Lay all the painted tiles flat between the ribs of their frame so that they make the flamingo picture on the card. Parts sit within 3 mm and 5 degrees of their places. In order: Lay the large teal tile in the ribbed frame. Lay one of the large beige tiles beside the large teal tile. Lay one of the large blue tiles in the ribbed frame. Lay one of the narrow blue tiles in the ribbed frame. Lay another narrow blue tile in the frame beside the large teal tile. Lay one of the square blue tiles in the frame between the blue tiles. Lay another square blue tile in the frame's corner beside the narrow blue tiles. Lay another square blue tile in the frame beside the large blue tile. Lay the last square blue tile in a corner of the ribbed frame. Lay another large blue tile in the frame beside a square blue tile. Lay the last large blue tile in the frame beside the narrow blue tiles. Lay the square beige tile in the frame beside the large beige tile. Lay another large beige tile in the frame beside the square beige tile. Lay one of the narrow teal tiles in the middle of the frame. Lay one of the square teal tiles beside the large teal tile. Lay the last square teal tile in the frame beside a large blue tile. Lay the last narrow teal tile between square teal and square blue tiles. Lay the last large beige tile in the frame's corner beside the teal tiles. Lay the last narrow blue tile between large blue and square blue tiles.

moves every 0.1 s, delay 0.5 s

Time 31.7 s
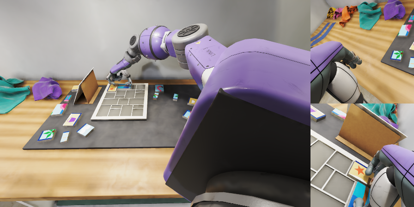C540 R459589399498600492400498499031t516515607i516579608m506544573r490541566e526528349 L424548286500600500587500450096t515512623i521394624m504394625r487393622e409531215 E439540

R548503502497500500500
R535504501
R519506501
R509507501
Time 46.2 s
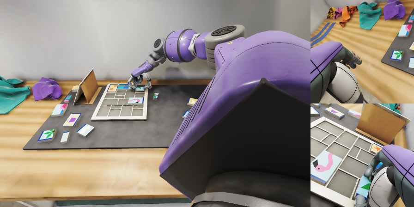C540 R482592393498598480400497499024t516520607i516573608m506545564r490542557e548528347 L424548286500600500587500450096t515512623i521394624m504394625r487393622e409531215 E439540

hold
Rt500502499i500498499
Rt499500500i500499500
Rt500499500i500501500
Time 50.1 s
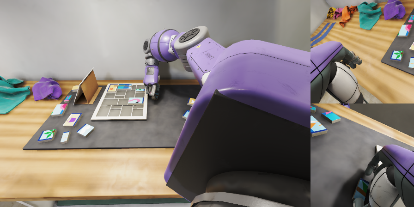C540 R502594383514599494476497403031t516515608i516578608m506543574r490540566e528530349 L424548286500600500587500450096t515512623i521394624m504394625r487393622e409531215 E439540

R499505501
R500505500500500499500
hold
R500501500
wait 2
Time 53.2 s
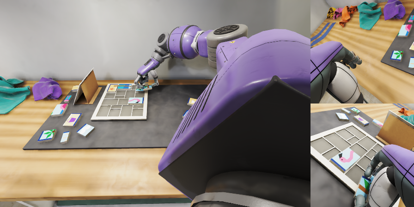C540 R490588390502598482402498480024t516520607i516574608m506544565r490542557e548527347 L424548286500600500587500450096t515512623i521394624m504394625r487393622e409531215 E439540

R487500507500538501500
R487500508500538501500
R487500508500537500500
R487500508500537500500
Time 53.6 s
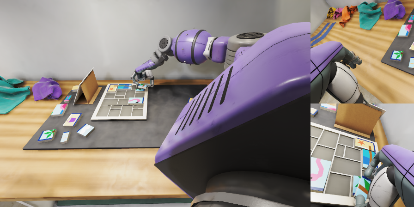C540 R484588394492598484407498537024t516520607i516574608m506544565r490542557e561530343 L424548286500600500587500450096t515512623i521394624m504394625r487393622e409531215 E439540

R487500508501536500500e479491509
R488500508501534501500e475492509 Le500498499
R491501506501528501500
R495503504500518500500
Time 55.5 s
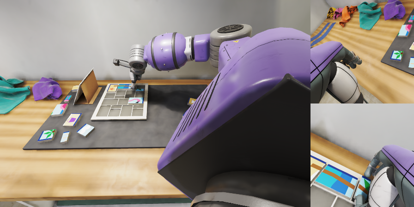C540 R472590402480598503499497600024t516520607i516574608m506544564r490542557e550527347 L424548286500600500587500450096t515512623i521394624m504394625r487393622e409531215 E439540

R500502500
hold
R500501500
hold
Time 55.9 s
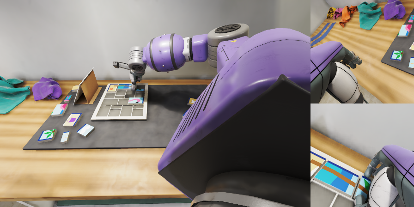C540 R473593402483599503499497600024t516520607i516574608m506544564r490542557e548527347 L424548286500600500587500450096t515512623i521394624m504394625r487393622e409531215 E439540

hold
Rt500502500i500498500
Rt500500501i500499500
Rt500499500i500501500
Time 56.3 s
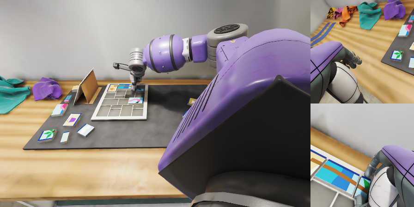C540 R472594402483599503499497600024t517520606i516574607m506544564r490542557e548527347 L424548286500600500587500450096t515512623i521394624m504394625r487393622e409531215 E439540

Rt499498500i500502500
Rt499497500i499503500
Rt500496500i500504500m500499504r500499504
Ri500503500m500500506r500499505
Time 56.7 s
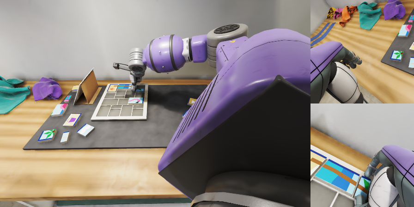C540 R472594402483599503499497600024t517520607i516574608m506544564r490542557e548527347 L424548286500600500587500450096t515512623i521394624m504394625r487393622e409531215 E439540

Rm500500506r500499506
Rm500500505r500499505
Rm500500504
hold
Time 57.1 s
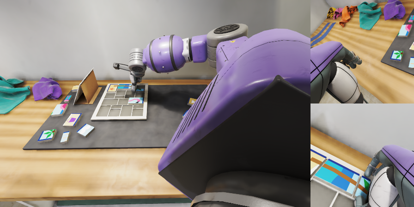C540 R472594402483599503499497600027t516518607i516575608m506544564r490542557e548527347 L424548286500600500587500450096t515512623i521394624m504394625r487393622e409531215 E439540

Rm500500501
R500499500
R500497500
R500495499500499500500
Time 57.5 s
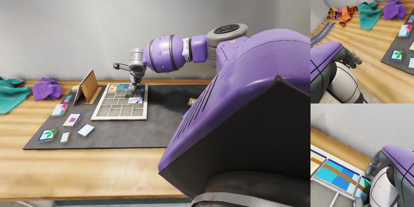C540 R472594402483599503499497600031t516515607i516578608m506544572r490540565e548527347 L424548286500600500587500450096t515512623i521394624m504394625r487393622e409531215 E439540

R499492498500498500500
R497492493500493500500
R493493486500485500500
R489495479500477500500
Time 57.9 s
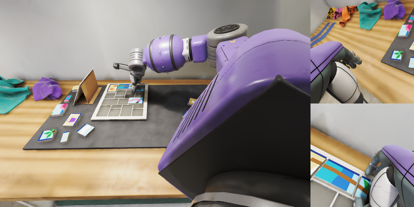C540 R472594402483599503499497600031t516515607i516578608m506544574r490540566e548527347 L424548286500600500587500450096t515512623i521394624m504394625r487393622e409531215 E439540

R486497472500469500500
R484499468499464500500
R482500466499462500500
R482500465500461500500
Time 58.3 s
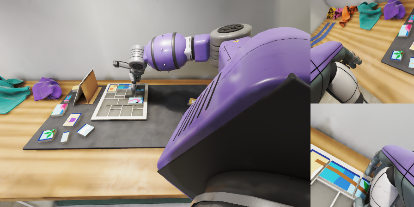C540 R471591400483599502491497600031t516515607i516578608m506544574r490540566e550527347 L424548286500600500587500450096t515512623i521394624m504394625r487393622e409531215 E439540

R482500465500461500500
R482500465500462500500
R482500465499462500500e486499504 Le500501500
R482500466499462500500
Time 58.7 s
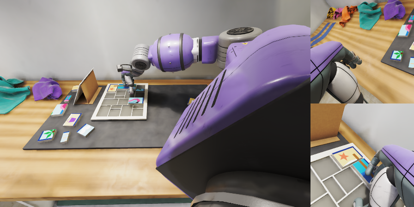C540 R464590386485599492441498581031t516515607i516578608m506544574r490540566e556528345 L424548286500600500587500450096t515512623i521394624m504394625r487393622e408531215 E439540

R481500465499460500500
R481499465500461501500
R482500464500461501500
R483501465500461500500
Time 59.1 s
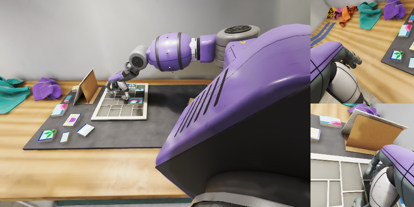C540 R458590372491599487410497543031t516515607i516578608m506544574r490540566e554527346 L424548286500600500587500450096t515512623i521394624m504394625r487393622e408531215 E439540

R482500465500461500500
R481500465500461500500
R482500466500462500500
R484501468500465500500
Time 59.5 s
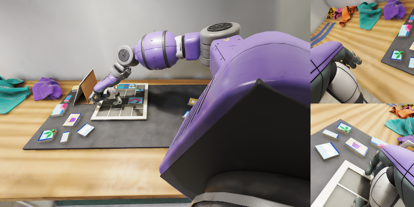C540 R450589357500599484401498487031t516515607i516578608m506544574r490540566e543526348 L424548286500600500587500450096t515512623i521394624m504394625r487393622e409531215 E439540

R487503475500472500500
R491505482500480500500
R494506489500489500500
R498508495500495500500
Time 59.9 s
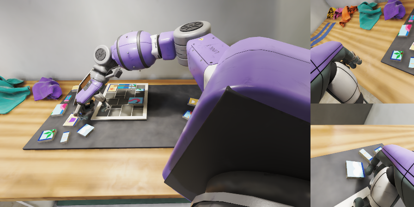C540 R441589340509599487430498429031t516515607i516578608m506544574r490540566e520526349 L424548286500600500587500450096t515512623i521394624m504394625r487393622e409531215 E439540

R500508499
R500506501
R500504501500500500500
hold
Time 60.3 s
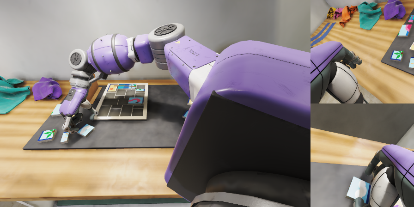C540 R437591333513599491454498411031t516515607i516578608m506544574r490540566e509527347 L424548286500600500587500450096t515512623i521394624m504394625r487393622e409531215 E439540

hold
hold
R499502499
R499504499
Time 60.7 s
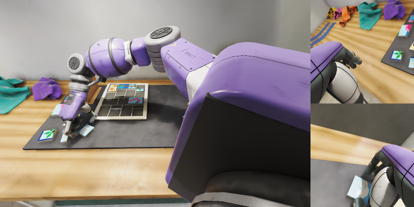C540 R437594332513599491456497410031t516515607i516578608m506544574r490540566e507529346 L424548286500600500587500450096t515512623i521394624m504394625r487393622e409531215 E439540

R500505500
R500504501
hold
R500501500
hold
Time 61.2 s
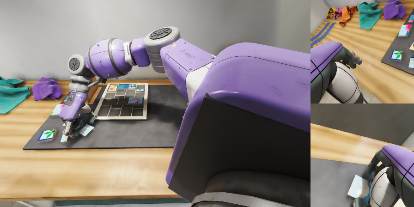C540 R437595332513599491456497410031t516515607i516578608m506544574r490540566e507529346 L424548286500600500587500450096t515512623i521394624m504394625r487393622e409531215 E439540

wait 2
Rt500506499i500495500
Rt501511499i501489500
Rt500502499i500498499
Rt500503499i500497498m500500497r500500497
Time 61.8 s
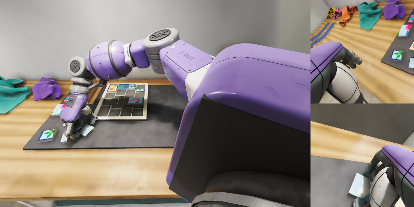C540 R437596332513599491456497410031t516515607i516578608m506544574r490540566e506530346 L424548286500600500587500450096t515512623i521394624m504394625r487393622e409531215 E439540

hold
Rm500500497r500500497
R500499500m500500497r500500497
R500496500t500504499i500496499m500500497
R500491501500501500500m500500497r500500497
